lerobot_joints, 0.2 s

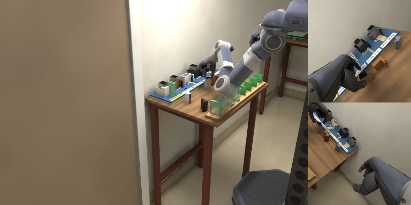R joints 100 88 -99 120 80 -46 7, 388 -338 179, -1 1 -100, 97 25 0, 25, tips 15 19 124, 15 75 126, 7 43 74, -10 40 66, -21 39 59. L joints 27 39 -71 97 16 -78 37, 504 39 87, 0 0 -100, -97 24 0, 21, tips 15 -21 125, 15 -72 126, 6 -44 74, -10 -40 66, -22 -39 60. Torso joints 647. Base. Camera -464 1627 880, 59 -66 -46, -76 -65 -3
{"right_j1.pos": 100.2, "right_j2.pos": 88.3, "right_j3.pos": -99.0, "right_j4.pos": 119.6, "right_j5.pos": 80.0, "right_j6.pos": -46.4, "right_j7.pos": 7.1, "right_grip.pos": 26, "right_thumb_x.pos": 14.9, "right_thumb_y.pos": 19.0, "right_thumb_z.pos": 124.3, "right_index_x.pos": 14.6, "right_index_y.pos": 74.6, "right_index_z.pos": 125.5, "right_middle_x.pos": 6.7, "right_middle_y.pos": 43.1, "right_middle_z.pos": 73.6, "right_ring_x.pos": -10.0, "right_ring_y.pos": 40.2, "right_ring_z.pos": 66.0, "right_little_x.pos": -21.2, "right_little_y.pos": 38.7, "right_little_z.pos": 59.3, "left_j1.pos": 27.5, "left_j2.pos": 38.6, "left_j3.pos": -70.8, "left_j4.pos": 97.4, "left_j5.pos": 15.9, "left_j6.pos": -78.0, "left_j7.pos": 36.7, "left_grip.pos": 22, "left_thumb_x.pos": 14.7, "left_thumb_y.pos": -21.5, "left_thumb_z.pos": 124.6, "left_index_x.pos": 15.1, "left_index_y.pos": -72.2, "left_index_z.pos": 125.5, "left_middle_x.pos": 6.2, "left_middle_y.pos": -43.5, "left_middle_z.pos": 74.2, "left_ring_x.pos": -10.1, "left_ring_y.pos": -40.2, "left_ring_z.pos": 66.2, "left_little_x.pos": -21.5, "left_little_y.pos": -39.1, "left_little_z.pos": 59.9, "t1.pos": 646.8, "forward.pos": 0.0, "left.pos": 0.0, "turn_left.pos": 0.0}

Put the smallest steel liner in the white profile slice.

{"right_j1.pos": 100.2, "right_j2.pos": 88.2, "right_j3.pos": -99.1, "right_j4.pos": 119.6, "right_j5.pos": 79.9, "right_j6.pos": -46.3, "right_j7.pos": 7.2, "right_grip.pos": 26, "right_thumb_x.pos": 15.0, "right_thumb_y.pos": 18.9, "right_thumb_z.pos": 124.3, "right_index_x.pos": 14.6, "right_index_y.pos": 74.5, "right_index_z.pos": 125.5, "right_middle_x.pos": 6.7, "right_middle_y.pos": 43.2, "right_middle_z.pos": 73.7, "right_ring_x.pos": -10.0, "right_ring_y.pos": 40.2, "right_ring_z.pos": 66.2, "right_little_x.pos": -20.9, "right_little_y.pos": 38.7, "right_little_z.pos": 59.3, "left_j1.pos": 28.5, "left_j2.pos": 37.0, "left_j3.pos": -72.9, "left_j4.pos": 95.7, "left_j5.pos": 14.2, "left_j6.pos": -75.2, "left_j7.pos": 37.5, "left_grip.pos": 16, "left_thumb_x.pos": 14.7, "left_thumb_y.pos": -27.5, "left_thumb_z.pos": 124.5, "left_index_x.pos": 15.1, "left_index_y.pos": -67.2, "left_index_z.pos": 125.5, "left_middle_x.pos": 6.3, "left_middle_y.pos": -43.5, "left_middle_z.pos": 74.0, "left_ring_x.pos": -10.2, "left_ring_y.pos": -40.3, "left_ring_z.pos": 65.8, "left_little_x.pos": -21.5, "left_little_y.pos": -39.4, "left_little_z.pos": 59.8, "t1.pos": 647.6, "forward.pos": 0.0, "left.pos": 0.1, "turn_left.pos": 0.0}
